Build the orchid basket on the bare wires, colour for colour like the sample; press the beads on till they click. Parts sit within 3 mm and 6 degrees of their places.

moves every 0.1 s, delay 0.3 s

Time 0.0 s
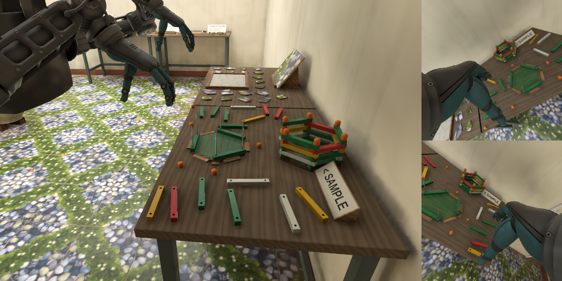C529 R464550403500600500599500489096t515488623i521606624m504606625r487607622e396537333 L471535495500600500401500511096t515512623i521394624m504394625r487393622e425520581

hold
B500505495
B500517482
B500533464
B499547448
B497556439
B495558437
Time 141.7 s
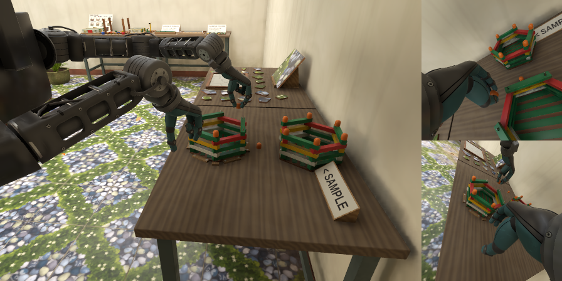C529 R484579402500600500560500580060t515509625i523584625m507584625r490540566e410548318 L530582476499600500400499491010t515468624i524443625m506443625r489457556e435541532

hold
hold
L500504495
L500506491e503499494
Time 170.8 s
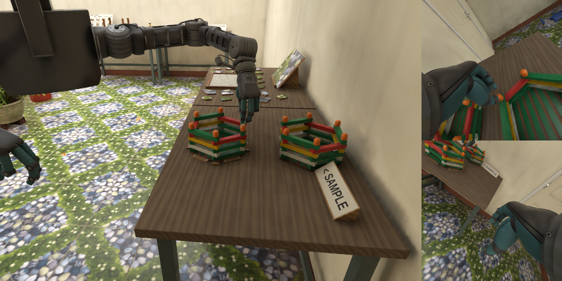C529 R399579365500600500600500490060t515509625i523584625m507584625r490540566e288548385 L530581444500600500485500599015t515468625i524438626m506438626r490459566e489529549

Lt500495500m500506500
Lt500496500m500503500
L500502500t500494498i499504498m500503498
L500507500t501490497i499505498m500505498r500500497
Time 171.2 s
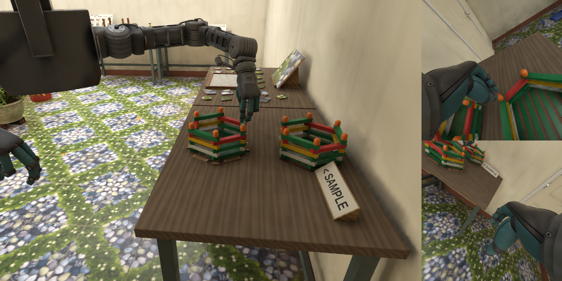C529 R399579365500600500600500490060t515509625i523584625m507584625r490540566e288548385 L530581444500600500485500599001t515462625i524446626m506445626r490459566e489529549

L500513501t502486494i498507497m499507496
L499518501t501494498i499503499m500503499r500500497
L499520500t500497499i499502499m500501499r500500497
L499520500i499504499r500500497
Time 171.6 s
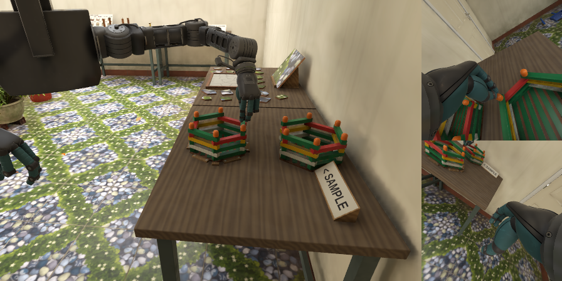C529 R399579365500600500600500490060t515509625i523584625m507584625r490540566e288548385 L530582444500600500485500599000t515458624i524450625m506449625r490459565e489529549

L498523501t501493498i499505499m500501500r500499498
L497524501
L496521501i499505498
L496507501502501501500
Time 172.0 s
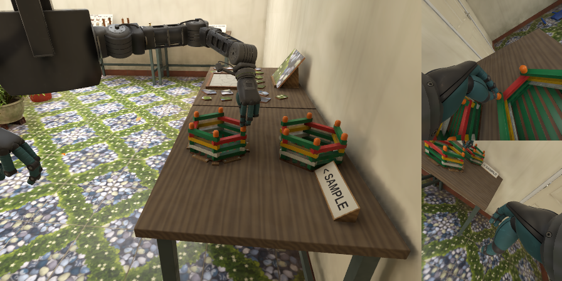C529 R399579365500600500600500490060t515509625i523584625m507584625r490540566e288547385 L530586444501600499485502599000t515459625i524450625m506451623r490459561e489529549

L496492504
L498485515
L502482529t500492497i498503499m500502499e489491522
L506488543m499503499e484490529
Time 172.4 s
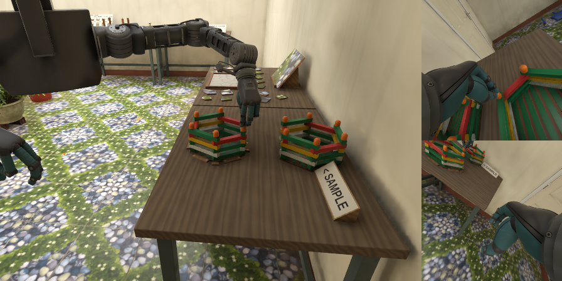C529 R399579365500600500600500490060t515509625i523584625m507584625r490540566e288548385 L531586444501600499485501599000t516459624i525450625m506450624r490458560e489529549

L506495549t501490496i498504498r500500499e480489532
L504503545t501490496m499504498r500500498e481491528
L504506536t501489496i498506498m500504498r500499498
L503504520t501488495i498506497m500505497r500499498
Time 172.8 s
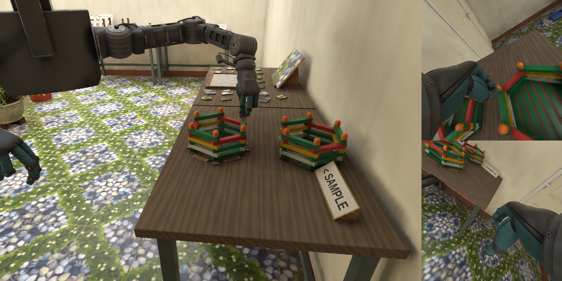C529 R399579365500600500600500490060t515509625i523584625m507584625r490540566e288548385 L531580454500600500485500599000t515457624i524450626m506450624r490458560e485527556

Lt501491497i498505498m500503498r500499497
Lt500498499i500502499m501500500
Lm501500500r500500501
Li500502499m500500501r500501503
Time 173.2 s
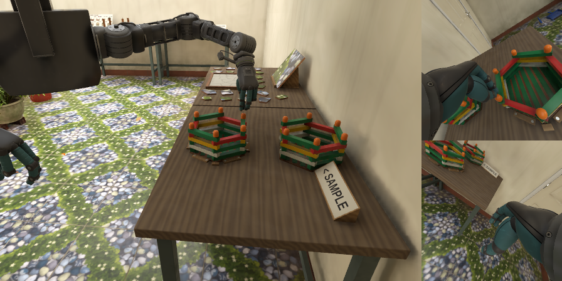C529 R399579365500600500600500490060t515509625i523584625m507584625r490540566e288548385 L532582469500600500485500599000t515457624i524450626m506450624r490458558e478524565

L500503500m499500500
L500507499t500497499r500501502
L500513499
L500518499r500500501
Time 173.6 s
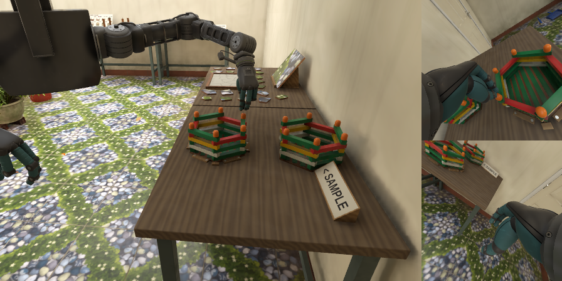C529 R399579365500600500600500490060t515509625i523584625m507584625r490540566e288548385 L532582469500600500485500599000t515458624i524450625m507450625r490457557e478524565

L500519500500499500500m500501500r500500501
L499522501t500494499i499503499m500502500
L498524501t500489497i498506498m500504498
Lt500487495i497508497m500506497r500499498
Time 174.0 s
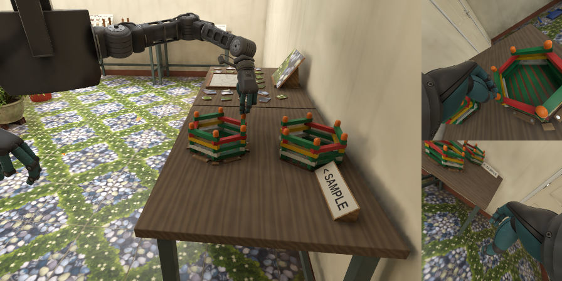C529 R399579365500600500600500490060t515509625i523584625m507584625r490540566e288547385 L533585469500600500485500599000t515458624i524450625m506450624r490459560e479524565

L496516500
L496500499m500504498r500499497
L490488503t499492498i498509497m500501499
L480482511t500495499i499506498
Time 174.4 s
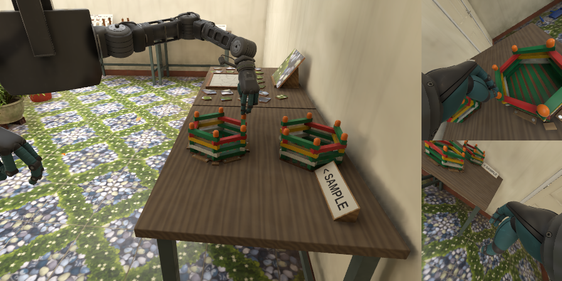C529 R400579365500600500600500491060t515509625i523584625m507584625r490540566e289547385 L534586470501600499484501599000t518456623i525448626m506451624r490458560e479524565

L471484522t500493498i498506498
L463492529t500492497r500500501
L461499529t500491496i497507497m500502499
L466504524t500490496m500503499r499500500
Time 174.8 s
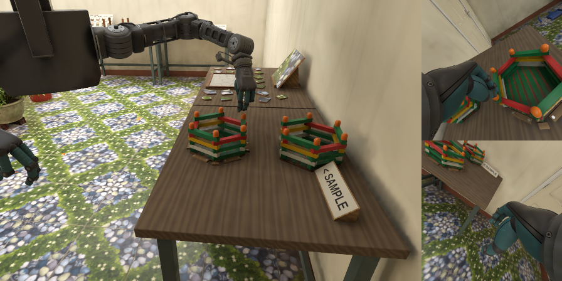C529 R398579365500600500600500490060t515509625i523584625m507584625r490540566e288548385 L529582471500600500485500599000t516456624i525449626m506452624r490457557e476523568

L477505516t500489495i498508496r500500499
L489503508t500492497i498507497m500502499r500499498
Lt499500500i500503499m499498501
Lr500500501
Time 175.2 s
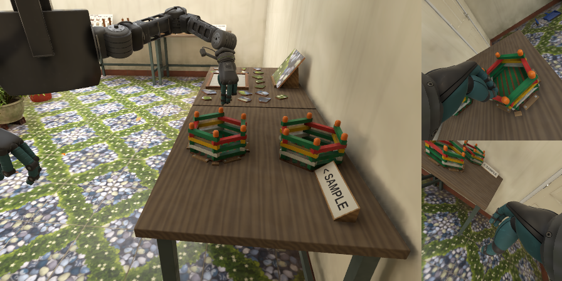C529 R399579365500600500600500490060t515509625i523584625m507584625r490540566e288548385 L515581482501600500484500599000t516455623i524449626m506452624r490457558e463517579

Lt499500499i499503499r500501502
L501501500t499499499r500502503
L502506500
L503512501500501500500r500501502
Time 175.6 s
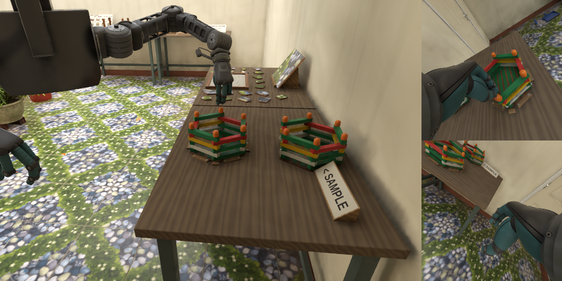C529 R399579365500600500600500490060t515509625i523584625m507584625r490540566e288548385 L512581484500600500485500599000t516456624i525448626m506451624r490457556e461517581

L502517501
L501519500i500502499
L500519500
L498522499t500495498i499506498m501500500
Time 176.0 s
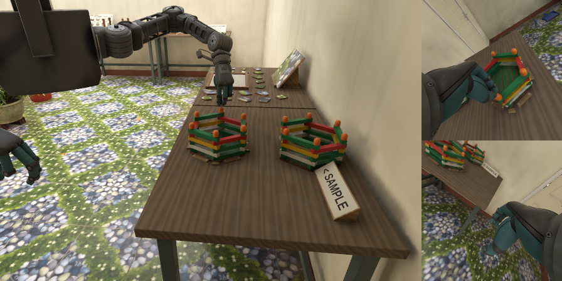C529 R399579365500600500600500490060t515509625i523584625m507584625r490540566e288548385 L513584484500600500485500599000t516457623i524448626m505451624r490459559e461517581

L497522500501500501500
L497519500t499493498
L496505500t499492498i497506498
L494490499
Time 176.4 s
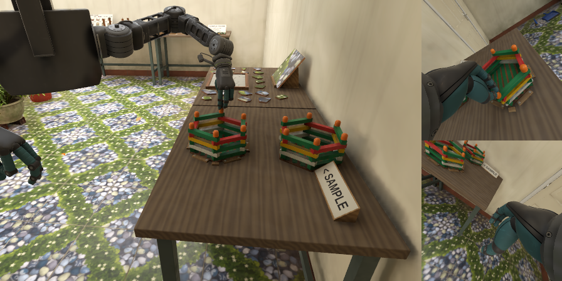C529 R399579365500600500600500490060t515509625i523584625m507584625r490540566e289547385 L514586484501600499485501599000t516459624i525448625m505452624r490459560e462518580

L483483494e494499504
L472481489t500493498i498504498m500501499
L462488484t500492498m500502499
L456496481t500491497i498505498m500503499r500500499
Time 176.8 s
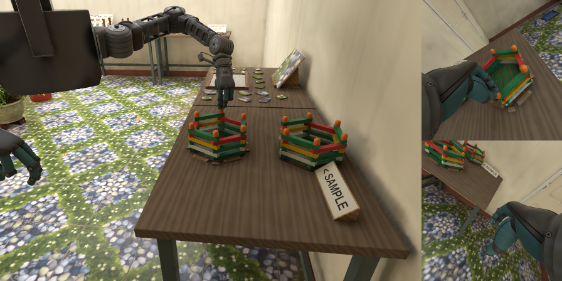C529 R399579365500600500600500490060t515509625i523584625m507584625r490540566e288548385 L513585484499600500485500599000t516458623i524450625m506451624r490459560e462518580

L458503482t500490497r500499498
L466505486t500489496i498507497m499504498
L481504492t501488496r500499498
Lt500491497i499506498m499503498r500499498
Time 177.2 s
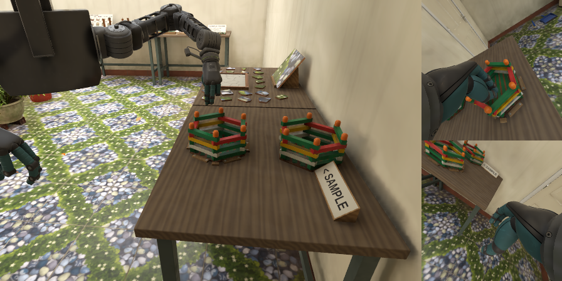C529 R399579365500600500600500490060t515509625i523584625m507584625r490540566e288548385 L499580478500600500485500599000t516457624i524449625m507450624r490459560e459515581

Lt499499499i500502499m500499500r500499498
Lr500501500
L500500500r500501502
L500503500r500501503
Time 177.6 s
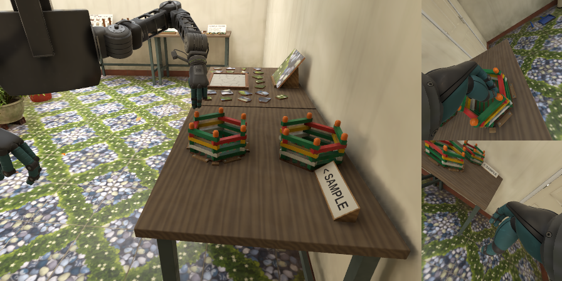C529 R399579365500600500600500490060t515509625i523584625m507584625r490540566e288548385 L490581474500600500485500599000t516456624i524449626m506451624r490457557e459512581

L499507500
L499513501
L499517500r500501501
L500519500
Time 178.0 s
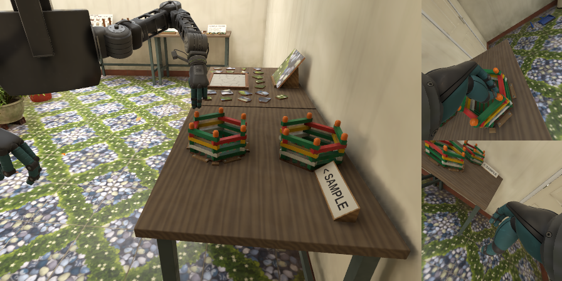C529 R399579365500600500600500490060t515509625i523584625m507584625r490540566e288548385 L490582474500600500485500599000t516457623i524449625m506450624r490458558e459512581

L499520501t500495499i499506499m500500501
L498521500t500493499i499507499m500501501r500500501
Lt500492498
L497511500
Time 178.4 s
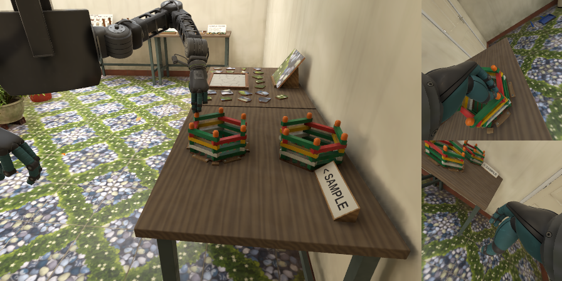C529 R399579365500600500600500490060t515509625i523584625m507584625r490540566e288547385 L490586475500600500485500599000t516458624i524449625m506451623r490459560e460512580

L497496500
L496485492
L496480479t500493498i498503499
L496484464t500492498m500501499r500500499e528507480
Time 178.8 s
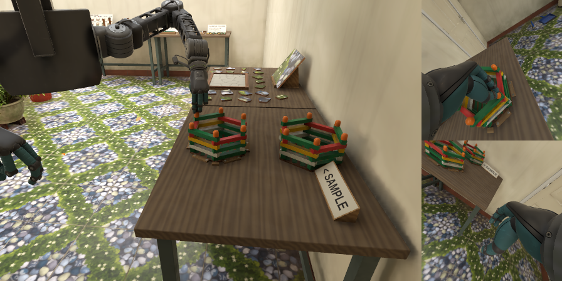C529 R399579365500600500600500490060t515509625i523584625m507584625r490540566e288548385 L491586475500600500485500599000t516459624i525450626m506452624r490459561e460511580

L496492454500500499500t500491497i497504498m500502499r500499498e538512471
L494499452
L494504458t500491497r500499498
L497505472t501489495i498507497m500504497
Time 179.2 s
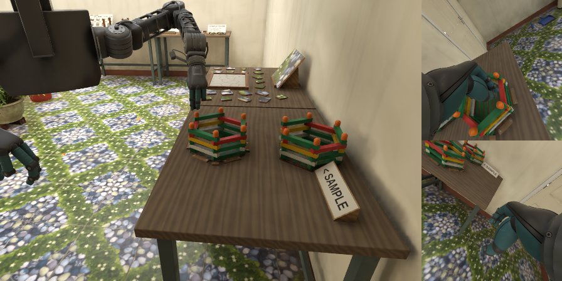C529 R399579365500600500600500490060t515509625i523584625m507584625r490540566e288548385 L489580467500600500485500599000t516457624i525450626m506451624r490459561e465513576

L499503487t500491497i499506498m500503498r500499497
Lt500498499i499503499m500499500
Lt500499499i499502499r500501500
Li499502499r500501502
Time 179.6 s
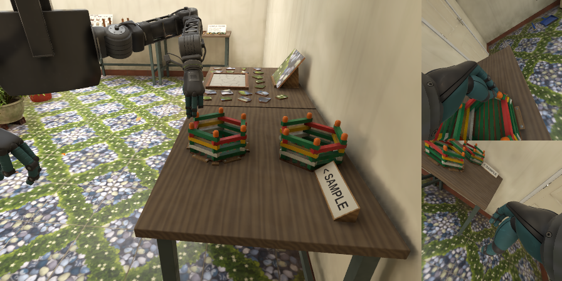C529 R399578365500600500600500490060t515509625i523584625m507584625r490540566e288548385 L487581450500600500485500599000t516456624i524449626m506451624r490458558e479519564

L500501500r500501503
L499506500
L499512500r500500502
L499517499
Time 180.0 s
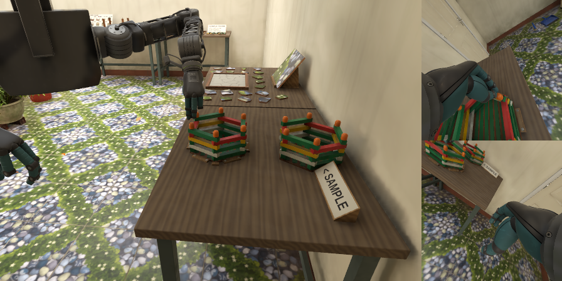C529 R399579365500600500600500490060t515509625i523584625m507584625r490540566e288548385 L487581450500600500485500599000t516457624i524449626m506450624r490458557e480519563

L500519499
L500518500
L499522501t500494498i499506498m500501500r500501501
hold
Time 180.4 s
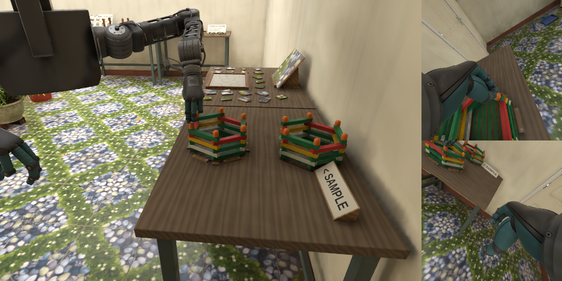C529 R399579365500600500600500490060t515509625i523584625m507584625r490540566e288548385 L487585449500600500485500599000t516457623i524449626m506450624r490458560e480519562

L497518502501500501500t500491498i499506498
L497504502
L499489501
L509482492
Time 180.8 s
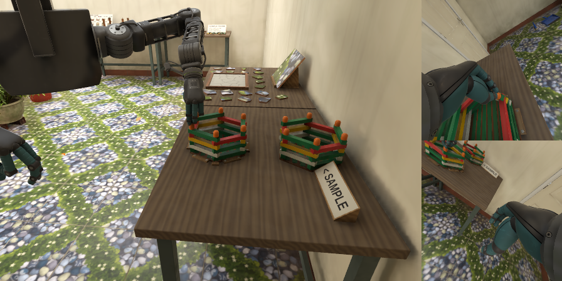C529 R399579365500600500600500490060t515509625i523584625m507584625r490540566e288547385 L487586449501600499485501599000t516460624i524450625m506453623r490459561e480519562

L523481482t500493498i498503499m500501500r500500499
L535489474t500492497i498504498m500502499r500499499
L540496471t500491497i497505498m500503499r500499498
L536502473t500490496m500503498r500499498
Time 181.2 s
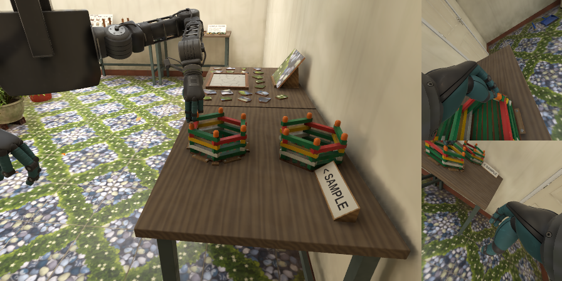C529 R398579365500600500600500490060t515509625i523584625m507584625r490540566e288548385 L488583448500600500485500599000t516457624i525450625m506451624r490459561e481520562

L528506478t500489496i498506498m500504498r500499498
L516505487t501488495i498507497r500499498
Lt500496499i499504499m500501500r500499498
L501500500t499498499i499503499m500499500r500500499
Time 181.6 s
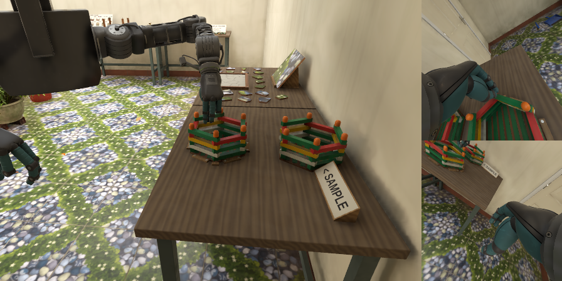C529 R399579365500600500600500490060t515509625i523584625m507584625r490540566e288548385 L502580438499600500485500599000t516457624i524449626m506451624r490458559e488527551

L500500501t500499499i499502499m499499500r500501501
Lt500499499m499499500r500501503
Lt500497499r500501503
L500502500
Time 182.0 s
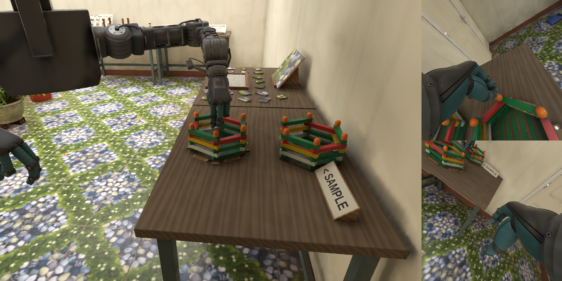C529 R399579365500600500600500490060t515509625i523584625m507584625r490540566e288548385 L507582434500600500485500599000t516457624i524449626m506451624r490457557e489529547

L500506500
L501512499i501499500
L501517499m501500500
L500519500m501501500
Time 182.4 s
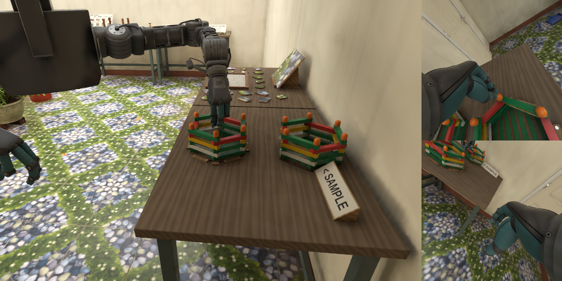C529 R399579365500600500600500490060t515509625i523584625m507584625r490540566e288548385 L507582434500600500485500599000t515459624i523451625m505450624r490458560e489529547

L499518500
L498522501t501493497i500503499m500501500r500500501
L497522502i499503499
L497518502m500500501
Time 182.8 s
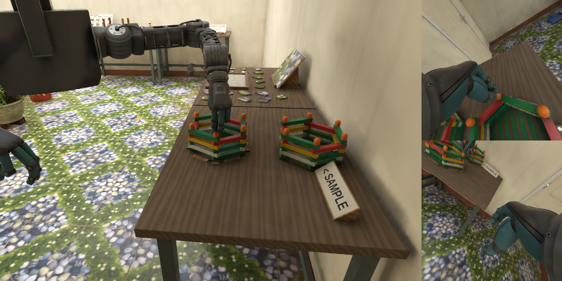C529 R399578365500600500600500490060t515509625i523584625m507584625r490540566e288548385 L508586434500600499485501599000t515459624i524452625m506451623r490458560e490529547

L496503502t500491498
L497490502i499502499
L497485501i499504499
L499485500t501491498i499502499m500501499r500500499
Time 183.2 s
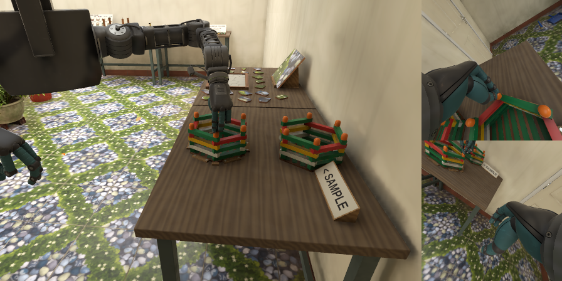C529 R399579365500600500600500490060t515509625i523584625m507584625r490540566e288548385 L508586434500600499485501599000t516461624i524452625m506452623r490458561e490529547

hold
Lt501490496i498503498m500503498
L500500500t501490496i498505498r500500498
Lt501489496i498506498m499505498
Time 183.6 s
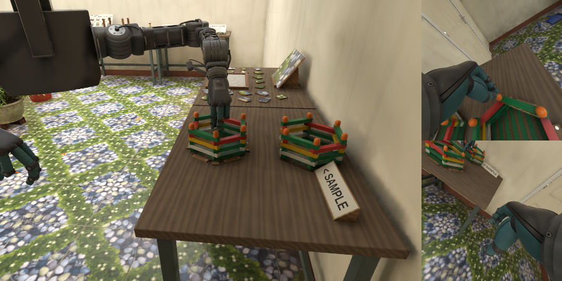C529 R399579365500600500600500490060t515509625i523584625m507584625r490540566e288548385 L507582434500600500485500599000t515458624i524451625m506451624r490458561e490529547

Lt501488495i498507497r500499498
Lt500492497i498505498m499503499r500499497
L498500499t500496499i499502499m500500499
L493499497t500507501i501492502m501490502r500501501
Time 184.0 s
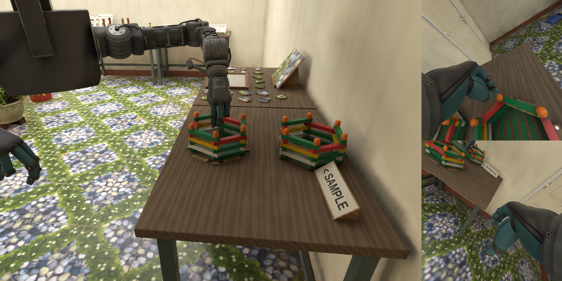C529 R399579365500600500600500490060t515509625i523584625m507584625r490540566e288548385 L507581434500600500485500599000t516456624i524449626m507450624r490458559e490529547

L486498493t499524501i502477502m501477502r500501505
L478498490500501500500t500531501i501469500m500473501r500504507
L472499487500502500500t500529500m500474500r500502507
L470499487500502500500t500516499i498485498m500485499r500501505
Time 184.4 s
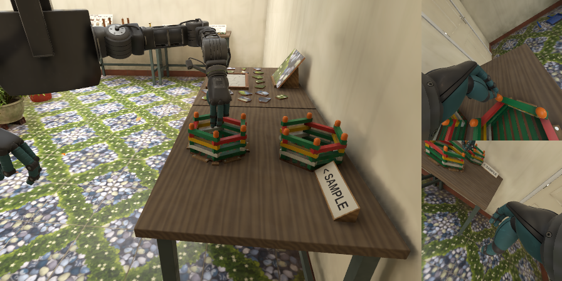C529 R399579365500600500600500490060t515509625i523584625m507584625r490540566e288548385 L506581434500600500485500599000t515457624i524448626m506448624r490458556e490529547

L470499486500502500500r500499503
L470499486500502500500
L469499486500502500500
L469499486500502500500
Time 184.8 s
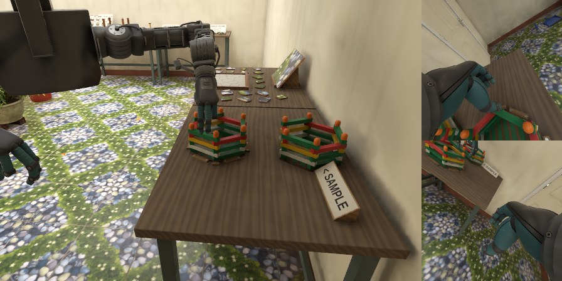C529 R399579365500600500600500490060t515509625i523584625m507584625r490540566e288548385 L496581429500600500487500599056t515489625i525418626m506418626r490461565e491531544

L470499486500502500500
L470499486500502500500e505507481
L469499486500502500500
L469499486500502500500
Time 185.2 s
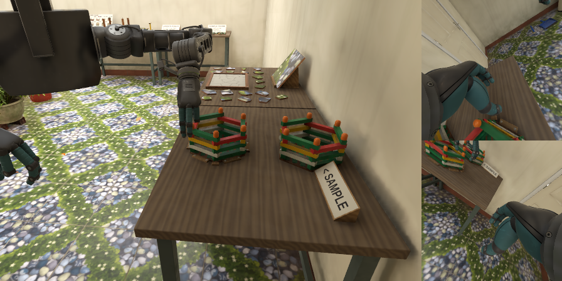C529 R399579365500600500600500490060t515509625i523584625m507584625r490540566e288548385 L483580423500600500490500599060t515491624i524416626m507416625r490460566e493535538

L470500486500502500500
L471498486500502500500
L472499487500502500500
L476499489500502500500
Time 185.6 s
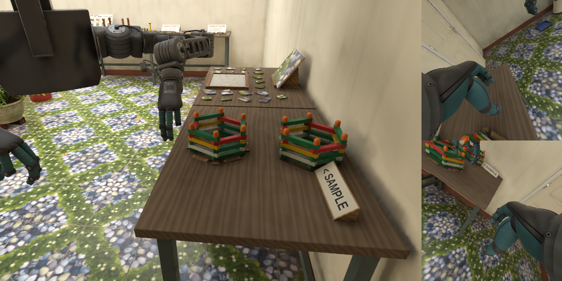C529 R399579365500600500600500490060t515509625i523584625m507584625r490540566e288547385 L471580418500600500492500600060t515491624i524416626m507416625r490460566e495538529

L480500491
L485499493500501500500
L490500495
L495500498
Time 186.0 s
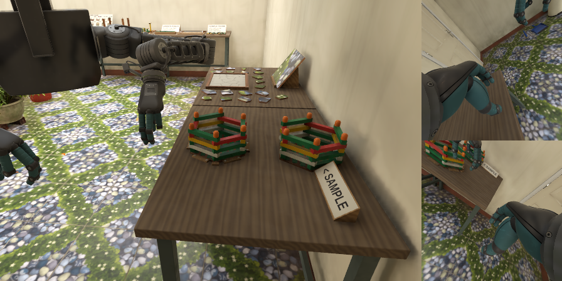C529 R399579365500600500600500490060t515509625i523584625m507584625r490540566e288547385 L461579413500600500495500600060t515491624i524416626m507416625r490460566e495543520

hold
hold
L500500500
hold
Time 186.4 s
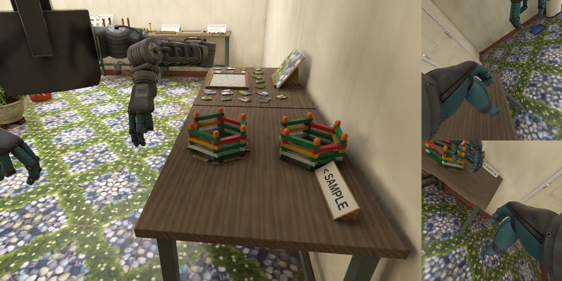C529 R399579365500600500600500490060t515509625i523584625m507584625r490540566e288547385 L455579410500600500496500600060t515491624i524416626m507416625r490460566e495544515

hold
hold
hold
hold
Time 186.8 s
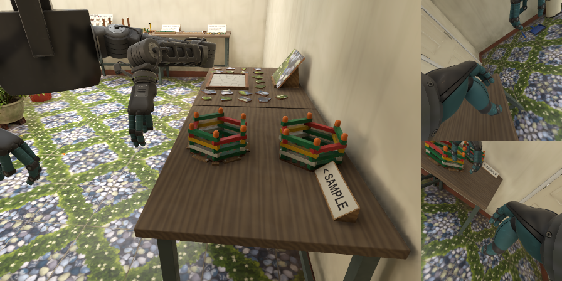C529 R399579365500600500600500490060t515509625i523584625m507584625r490540566e288547385 L455579410500600500496500600060t515491624i524416626m507416625r490460566e495544515

hold
hold
hold
hold
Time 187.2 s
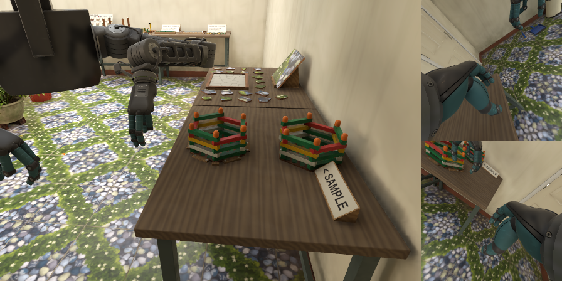C529 R399579365500600500600500490060t515509625i523584625m507584625r490540566e288547385 L455579410500600500496500600060t515491624i524416626m507416625r490460566e495544515

done
